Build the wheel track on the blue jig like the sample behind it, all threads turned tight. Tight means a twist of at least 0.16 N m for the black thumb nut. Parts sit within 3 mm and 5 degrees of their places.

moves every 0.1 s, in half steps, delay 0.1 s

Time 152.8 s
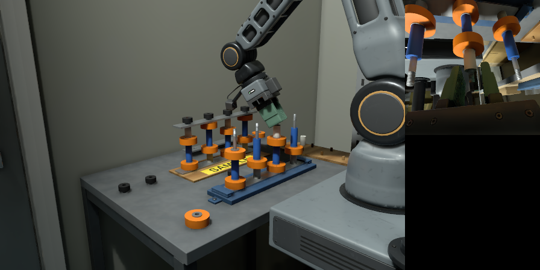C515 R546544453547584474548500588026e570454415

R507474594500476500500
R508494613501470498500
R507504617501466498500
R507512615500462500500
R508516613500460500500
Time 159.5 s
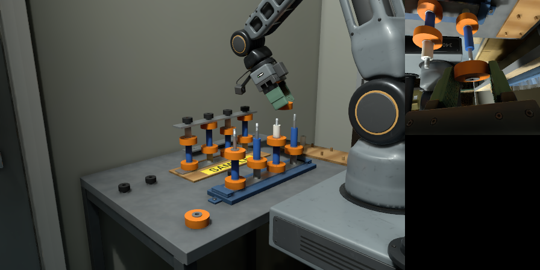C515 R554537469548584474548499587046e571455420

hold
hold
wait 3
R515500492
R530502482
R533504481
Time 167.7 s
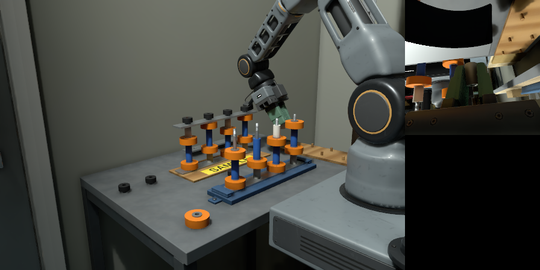C515 R556553485540584464567499574016e567465439

R432464413499508502500
R432464413500506500500
R432464413498506499500
R430466414498506501500
R430466412498508501500
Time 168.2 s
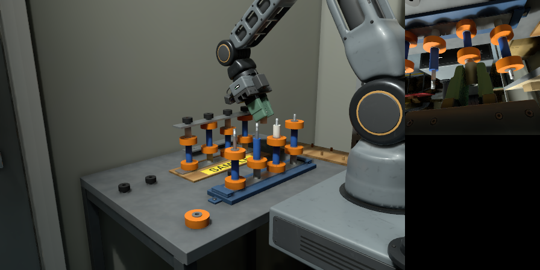C515 R537543460538584462572499570016e565458424

R430470412
R430472412498506499500
R430476414500506500500
R434482420
R451496439
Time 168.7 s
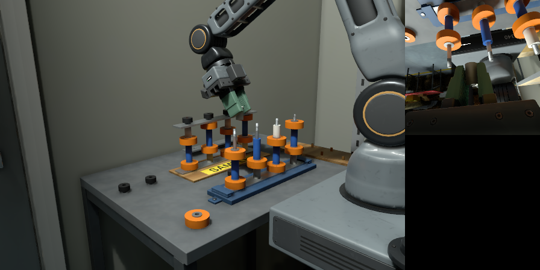C515 R520536437536584460575499566016e564455414

R470508462498502501500
R486510483
R495504494500502500500
hold
hold
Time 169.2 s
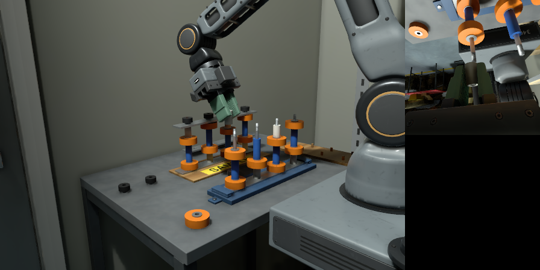C515 R514537430535584459576500565016e562456412

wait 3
R508500494
R516502490
R516504488
R511508491
R506508495
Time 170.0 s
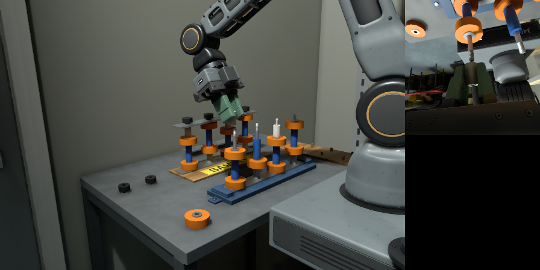C515 R516537428535584459576500565016e563455411

R502508499
R502510501
R500516500
R500528500
R500536500
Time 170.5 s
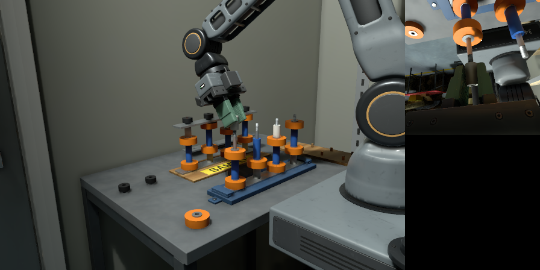C515 R518540428535584459576500565016e563455411

R500528500
hold
hold
hold
R502512501
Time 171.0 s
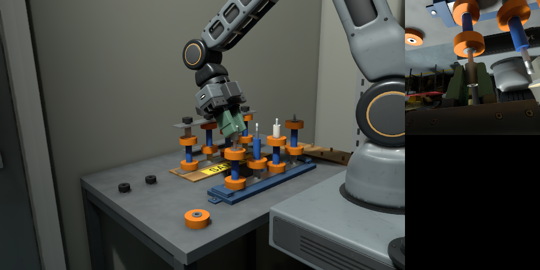C515 R517545427535584459576500565016e561456413

R502522501
R500526500
R500522500500500500510
R500512500
hold
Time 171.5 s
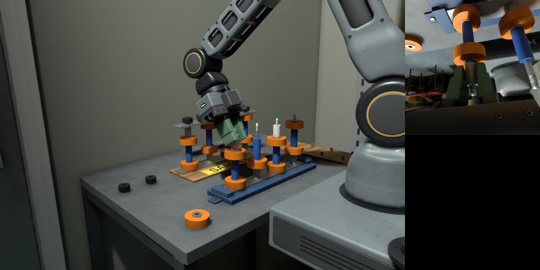C515 R518550427535584459576500565016e558457414

hold
hold
hold
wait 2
R500484500
R500464500500500500533
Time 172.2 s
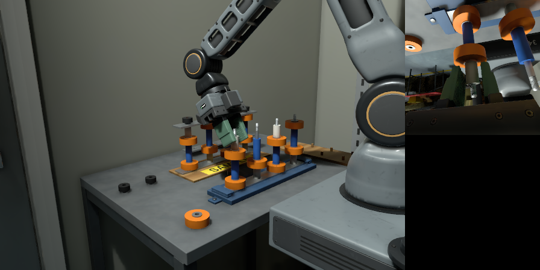C515 R518550427535584459576500565026e558457414

R497438497
R494422492
R484434476
R475462459
R461502442
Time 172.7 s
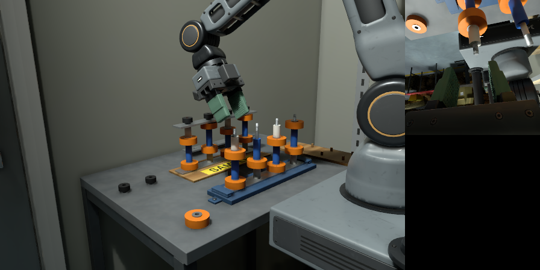C515 R515535424535584459576500565050e564454410

R456536432
R454560430
R456572430
R458580433
R458580437
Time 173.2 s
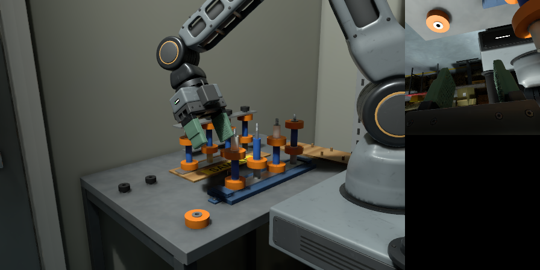C515 R504547407536584459575500566059e556457407

R461582442
R467580450
R479566466
R490544484
R497524495
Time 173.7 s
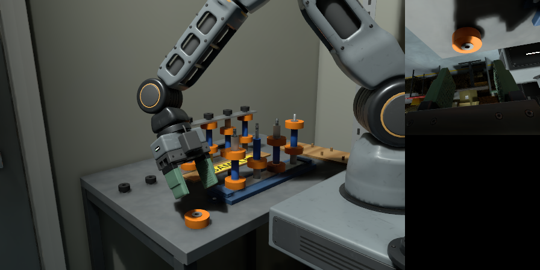C515 R497564395536584459575499566059e540465405

hold
hold
hold
R501510498
R501524496
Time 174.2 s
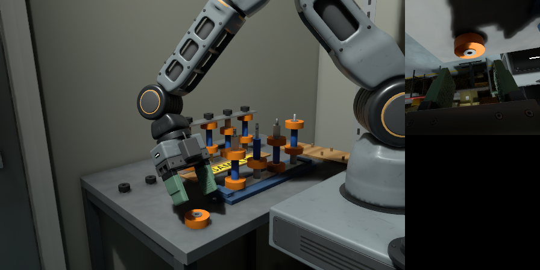C515 R496567394535584459576500565059e539466405

R503540497
R502546499
R502538499
R500526500
R500512500
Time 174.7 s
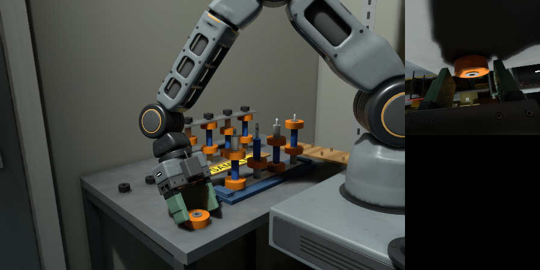C515 R497576393535584459576500565059e534470406

hold
R500500500
R500500500500500500460
R500500500500500500460
R500500500500500500460
hold
R500500500500500500460
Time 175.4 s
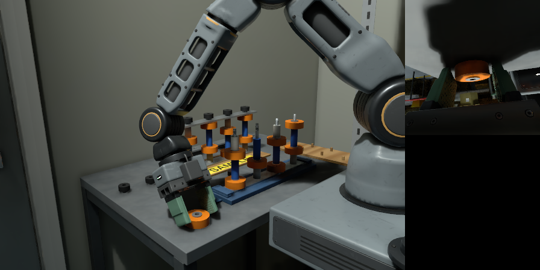C515 R497578393535584459576500565051e533471406

R500500500500500500460
R500500500500500500490
R500500500500500500490
R500500500500500500490
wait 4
R500484500
R501464502
R503436505
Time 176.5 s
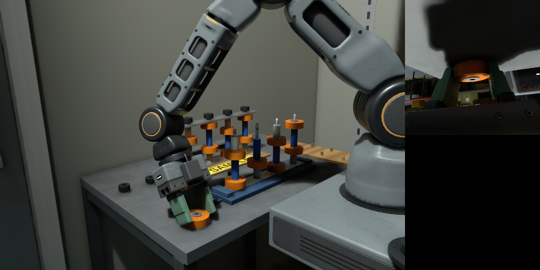C515 R496577393535584459576500565046e533471406

R504412507
R508396515
R515394525
R524398539
R530406553
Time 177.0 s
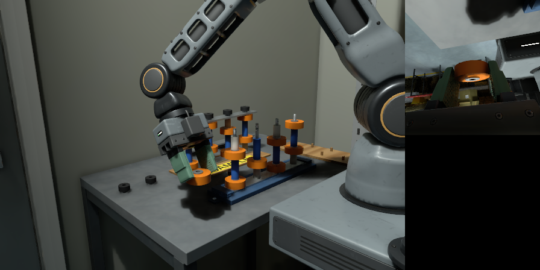C515 R498555396535584459576500565046e547461405

R539422566
R547438579
R554456590
R555474594
R557490596
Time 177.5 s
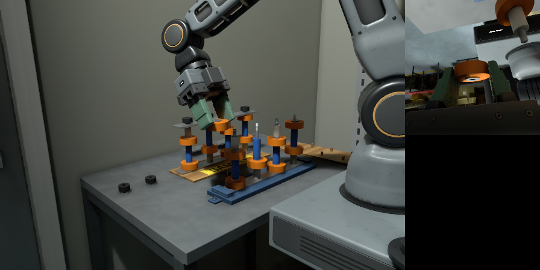C515 R509535415535584459576500565046e562455408

R558502599
R557512595
R549516586
R540516568
R529514550
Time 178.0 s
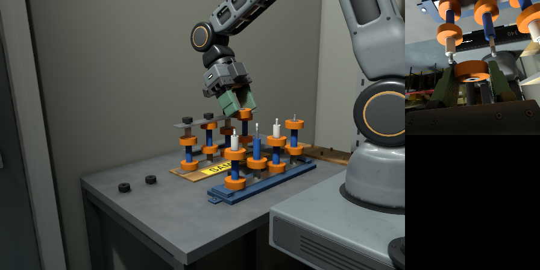C515 R523536439535584459576500565046e565455414

R515510525
hold
R500500500
hold
hold
hold
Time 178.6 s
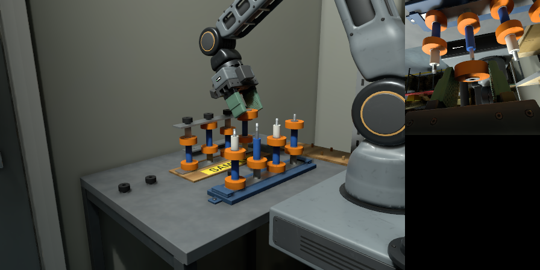C515 R527537446535584459576500565046e565455416

hold
R510502486
R523502473
R526504470
R520506477
R510508488
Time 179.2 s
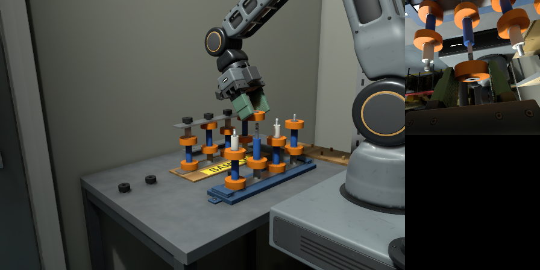C515 R531538441535584459576500565046e568454413

R503506497
R500510500
R500516500
R500528500
R500536500
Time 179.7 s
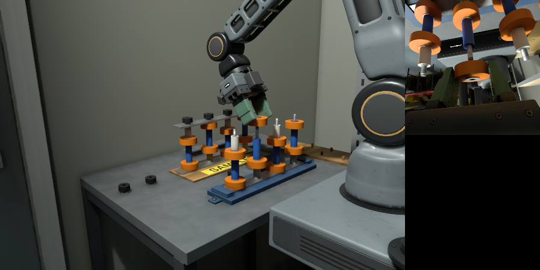C515 R532541440535584459576500565046e568454413

R500526500
R500510500
hold
hold
R500504500
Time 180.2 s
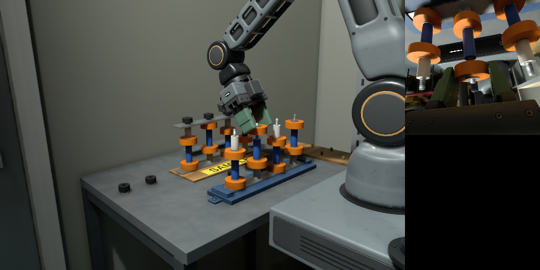C515 R532546440535584459576500565046e566455415

R500510500
R500514500
R500512500500500500511
R500506500
R500502500
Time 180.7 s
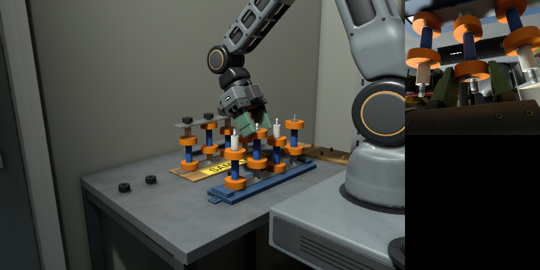C515 R532548440535584459576500565046e565455416

hold
hold
hold
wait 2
R500482500
R499464504500498500495
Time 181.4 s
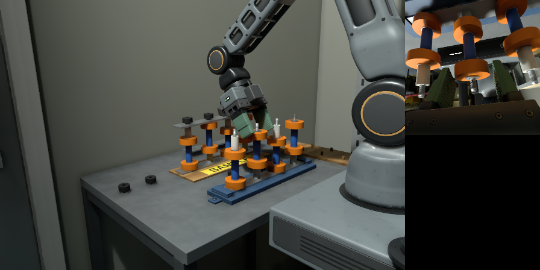C515 R532548440535584459576500565057e565455416

R498446520501492502500
R493440544505482506500
R486448575506472508500
R481466599508464509500
R478482615509456511500
